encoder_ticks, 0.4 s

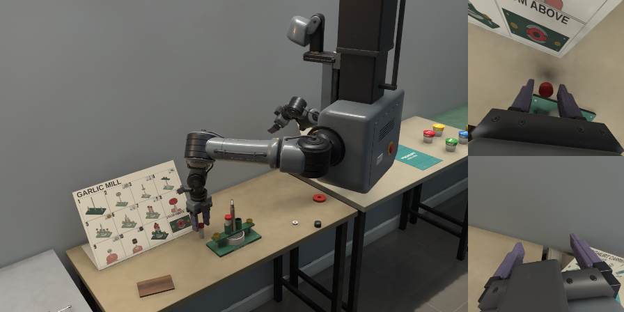R joints 20 49 -28 134 23 -100 2, 514 -337 1140, 71 -40 -58, -3 -84 54, 94. L joints 93 24 -126 81 -56 8 -40, 537 198 881, 1 0 -100, -14 -99 0, 47. Torso joints 479. Base. Camera -520 1369 1919, 54 -72 -43, -81 -58 -4
2276,2602,1724,3568,2308,911,2076,94,3109,2327,611,2973,1416,2135,1594,47,479,0,0,2048

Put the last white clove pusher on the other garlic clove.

2276,2602,1724,3568,2308,911,2076,94,3108,2326,611,2971,1416,2136,1593,7,479,0,0,2048
